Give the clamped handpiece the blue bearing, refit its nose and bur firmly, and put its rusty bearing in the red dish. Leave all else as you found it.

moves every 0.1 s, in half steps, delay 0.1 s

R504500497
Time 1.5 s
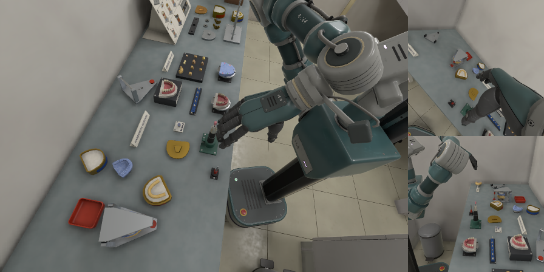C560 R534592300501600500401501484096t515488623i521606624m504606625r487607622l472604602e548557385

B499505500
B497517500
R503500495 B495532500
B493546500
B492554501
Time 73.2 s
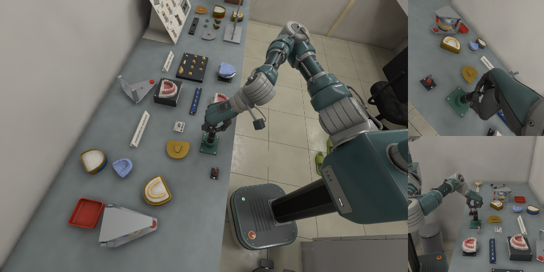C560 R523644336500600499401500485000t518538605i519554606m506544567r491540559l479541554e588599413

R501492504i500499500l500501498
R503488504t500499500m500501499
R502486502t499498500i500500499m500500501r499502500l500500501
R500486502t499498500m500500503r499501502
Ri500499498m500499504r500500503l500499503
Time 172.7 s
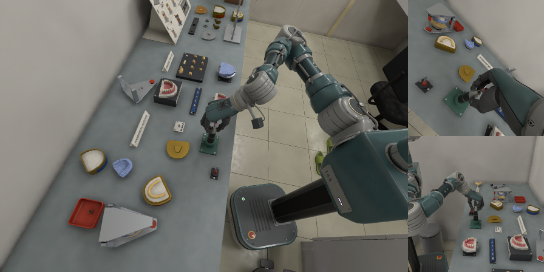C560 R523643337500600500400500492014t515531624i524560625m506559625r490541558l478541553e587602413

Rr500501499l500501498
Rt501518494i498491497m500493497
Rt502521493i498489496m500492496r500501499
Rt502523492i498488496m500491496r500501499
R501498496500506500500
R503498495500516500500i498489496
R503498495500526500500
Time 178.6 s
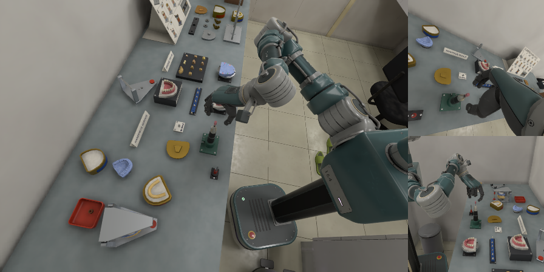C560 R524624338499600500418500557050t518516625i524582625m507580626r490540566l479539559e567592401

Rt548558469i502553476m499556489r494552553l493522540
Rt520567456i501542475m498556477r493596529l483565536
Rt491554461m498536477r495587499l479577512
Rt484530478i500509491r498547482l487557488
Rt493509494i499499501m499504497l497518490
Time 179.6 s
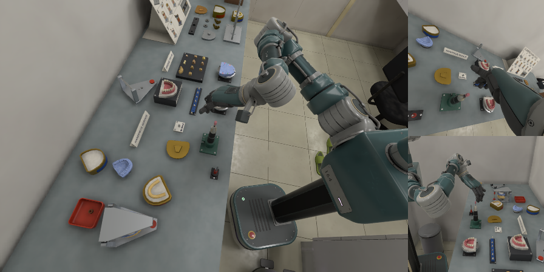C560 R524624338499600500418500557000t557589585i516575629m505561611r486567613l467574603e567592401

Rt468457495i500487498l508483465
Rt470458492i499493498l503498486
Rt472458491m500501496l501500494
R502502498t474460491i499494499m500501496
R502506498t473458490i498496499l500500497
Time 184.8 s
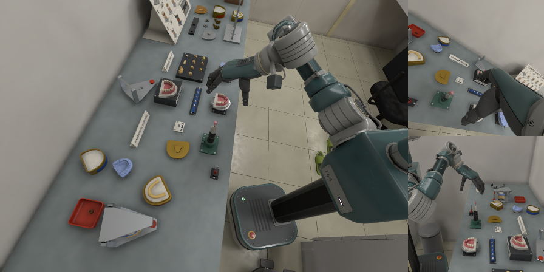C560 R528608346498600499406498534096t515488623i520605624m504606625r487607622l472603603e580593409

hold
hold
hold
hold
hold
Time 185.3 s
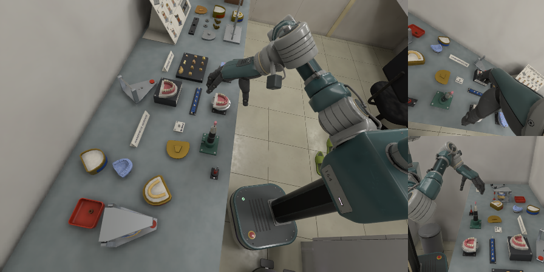C560 R528608346498600499406498534096t515488623i520606624m504606625r487607622l472604602e580593409

done
